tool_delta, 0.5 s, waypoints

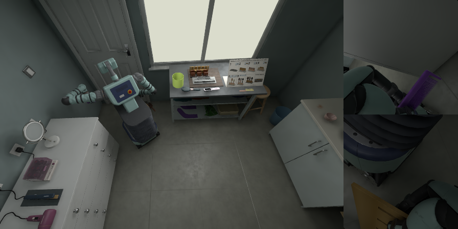R -506 1697 1417, 53 82 20, -66 55 -51, 0, tips 13 33 105, 18 45 106, 4 47 106. L -1058 1361 1154, 16 97 20, -25 -15 96, 0, tips 13 -31 104, 18 -41 105, 3 -42 105. Base. Camera 1996, -3 82 57, 100 4 0

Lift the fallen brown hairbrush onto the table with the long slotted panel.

R512430395501498501499t503521491i499488495m500494497 L474519375498500500500t502487495i499505498m500504498 B500500500
